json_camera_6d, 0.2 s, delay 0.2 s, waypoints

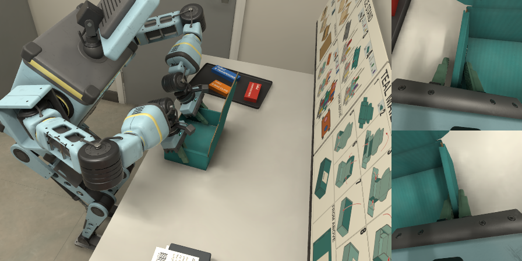R -33 94 1160, 37 77 53, -32 64 -70, 8. L 42 -51 1332, 57 58 58, -33 81 -49, 33. Base. Camera 893, 4 -73 -68
{"right": {"position": [-0.033, 0.094, 1.160], "rotation": [0.874, -0.088, -0.477, -0.319, 0.637, -0.702], "gripper": 0.008}, "left": {"position": [0.042, -0.051, 1.332], "rotation": [0.750, -0.088, -0.656, -0.332, 0.807, -0.489], "gripper": 0.033}, "base": [0.000, 0.000, 0.000]}

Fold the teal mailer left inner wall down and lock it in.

{"right": {"position": [-0.032, 0.095, 1.160], "rotation": [0.882, -0.063, -0.467, -0.321, 0.645, -0.694], "gripper": 0.005}, "left": {"position": [0.045, -0.041, 1.344], "rotation": [0.738, -0.103, -0.667, -0.314, 0.823, -0.474], "gripper": 0.042}, "base": [0.000, 0.001, 0.000]}
